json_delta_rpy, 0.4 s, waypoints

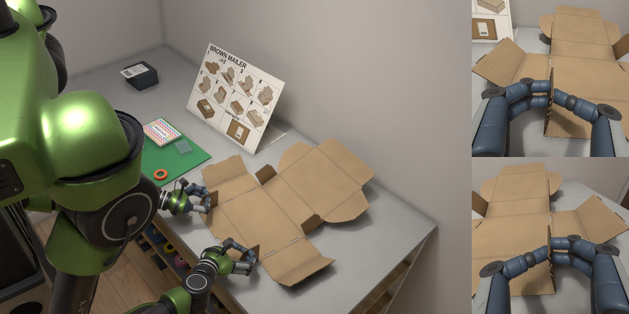R 418 -129 865, 93 -2 -36, -2 -100 0, 0, tips 0 -7 128, 12 7 130, -12 8 130. L 424 116 864, 93 -3 -36, -3 -100 0, 0, tips 0 7 128, 12 -7 130, -12 -8 130. Base. Camera 28 -652 1839, 40 62 -68, 84 -54 0

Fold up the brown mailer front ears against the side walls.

{"right": {"position": {"x": 9.2, "y": -0.6, "z": 1.7}, "rotation": {"roll": 0.7, "pitch": 25.0, "yaw": 0.1}, "thumb": {"thumb_x": 0.0, "thumb_y": 17.0, "thumb_z": -14.0}, "index": {"index_x": 0.0, "index_y": -16.0, "index_z": -9.6}, "middle": {"middle_x": 0.0, "middle_y": -14.5, "middle_z": -10.2}}, "left": {"position": {"x": 8.7, "y": -2.6, "z": 1.2}, "rotation": {"roll": 0.6, "pitch": 25.4, "yaw": -0.2}, "thumb": {"thumb_x": 0.0, "thumb_y": -17.0, "thumb_z": -13.0}, "index": {"index_x": 0.0, "index_y": 14.3, "index_z": -9.7}, "middle": {"middle_x": 0.0, "middle_y": 15.1, "middle_z": -9.2}}, "base": {"forward": -0.1, "left": 0.0, "turn_left": 0.0}}
